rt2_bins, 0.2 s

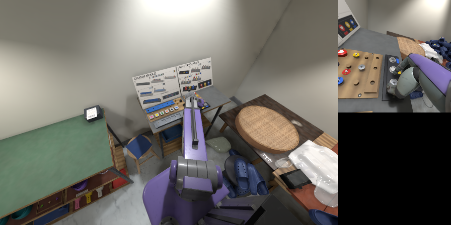R 501 -475 48, 28 -15 -95, -47 -88 0, 13, tips 15 25 122, 15 70 123, 6 36 86, -8 31 78, -18 32 71. Base. Head -31 50. Camera 21 130 814, 54 -33 -77, -52 -85 0

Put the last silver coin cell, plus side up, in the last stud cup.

0 156 114 129 127 127 128 220 128 128 128 128 128 128 128 128 128 128 128 128 128 128 128 128 128 128 128 128
